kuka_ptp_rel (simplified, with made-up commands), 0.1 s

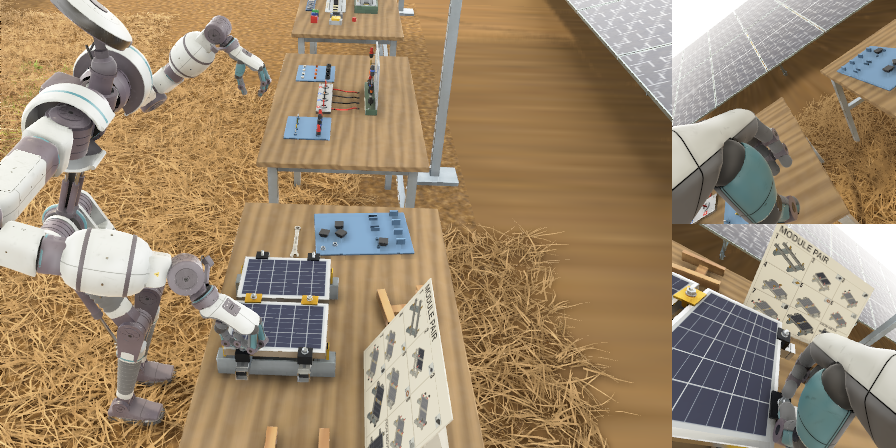R joints 89 96 -85 106 64 -42 40, 575 -657 116, 0 1 -100, 96 -27 -1, 0, tips 23 44 133, 27 72 136, 9 54 85. L joints 4 56 49 133 70 -97 15, 444 524 291, 1 1 -100, -100 0 -1, 40, tips 21 -28 153, 33 -89 155, 9 -88 155. Torso joints 500. Base. Camera 808 -1739 1232, -1 83 -56, 100 3 2

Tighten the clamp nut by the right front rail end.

R: PTP_REL {A1 -0.09, A2 -0.84, A3 0.44, A4 1.14, A5 -4.16, A6 -5.55, A7 10.20}
R: SET_thumb({thumb_x 0.7, thumb_y 1.4, thumb_z -0.1})
R: SET_index({index_x 0.1, index_y -1.8, index_z -0.2})
L: GRIP(39.7)
